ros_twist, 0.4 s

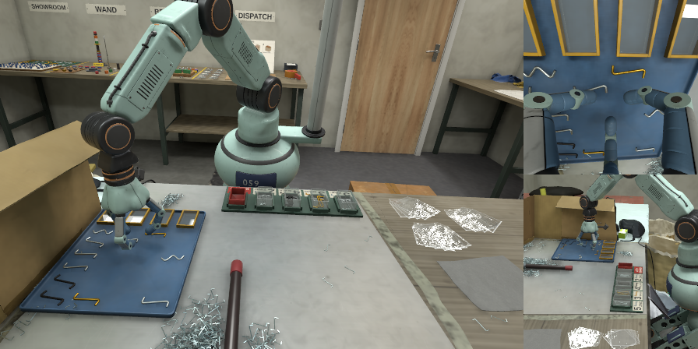R 451 -262 28, -2 7 -100, 49 87 5, 42, tips 0 -30 135, 25 14 134, -25 14 134. Base. Camera 1017 14 488, -89 1 -45, -1 100 4

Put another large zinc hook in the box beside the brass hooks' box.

twist: {linear: {x: -0.024, y: -0.043, z: 0.031}, angular: {x: -0.11, y: -0.04, z: 0.54}}
gripper: {position: 0.027}
thumb: {thumb_x: 0.000, thumb_y: 0.008, thumb_z: -0.001}
index: {index_x: -0.015, index_y: -0.008, index_z: -0.001}
middle: {middle_x: 0.015, middle_y: -0.010, middle_z: -0.002}
cmd_vel: {linear: {x: 0.000, y: 0.000}, angular: {z: 0.000}}
